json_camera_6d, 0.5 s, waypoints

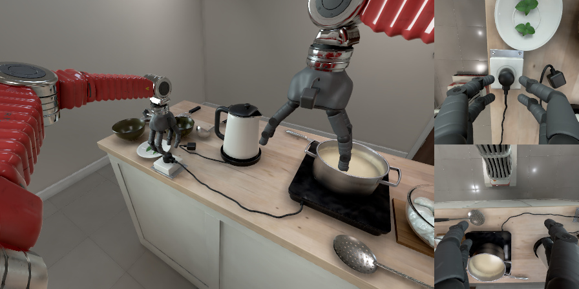R 168 3 397, 0 83 55, -84 -30 45, 126, tips 18 -74 147, 18 74 147, -18 74 147, -18 -74 147. L -193 10 779, 0 83 56, 54 -47 70, 41, tips 18 28 147, 18 -29 147, -18 -29 147, -18 29 146. Head 33 34. Camera 544, 0 -83 -56
{"right": {"position": [0.168, 0.003, 0.397], "rotation": [-0.544, 0.465, -0.698, -0.839, -0.302, 0.452], "gripper": 0.126, "thumb": [0.018, -0.074, 0.147], "index": [0.018, 0.074, 0.147], "middle": [-0.018, 0.074, 0.147], "ring": [-0.018, -0.074, 0.147]}, "left": {"position": [-0.193, 0.010, 0.779], "rotation": [-0.841, -0.301, 0.450, 0.542, -0.472, 0.696], "gripper": 0.041, "thumb": [0.018, 0.028, 0.147], "index": [0.018, -0.029, 0.147], "middle": [-0.018, -0.029, 0.147], "ring": [-0.018, 0.029, 0.146]}, "head": [0.575, 0.589]}

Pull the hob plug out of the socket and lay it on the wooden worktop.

{"right": {"position": [0.168, 0.003, 0.398], "rotation": [-0.544, 0.466, -0.698, -0.839, -0.302, 0.452], "gripper": 0.126, "thumb": [0.018, -0.074, 0.147], "index": [0.018, 0.074, 0.147], "middle": [-0.018, 0.074, 0.147], "ring": [-0.018, -0.074, 0.147]}, "left": {"position": [-0.195, 0.048, 0.805], "rotation": [-0.836, -0.307, 0.455, 0.548, -0.461, 0.698], "gripper": 0.025, "thumb": [0.018, 0.023, 0.147], "index": [0.018, -0.024, 0.146], "middle": [-0.018, -0.024, 0.146], "ring": [-0.018, 0.024, 0.146]}, "head": [0.576, 0.588]}
